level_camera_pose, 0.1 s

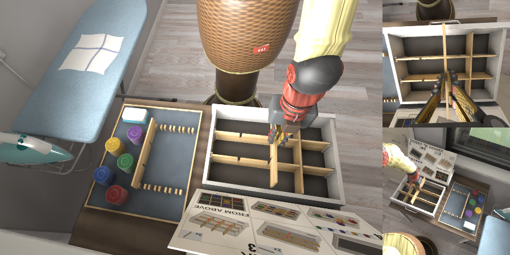R 182 580 265, 0 100 0, 99 0 -17, 5. Camera 728, -9 87 48, 99 11 0
R545645316500600500599500483005

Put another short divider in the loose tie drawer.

R545648316500600500599500483000
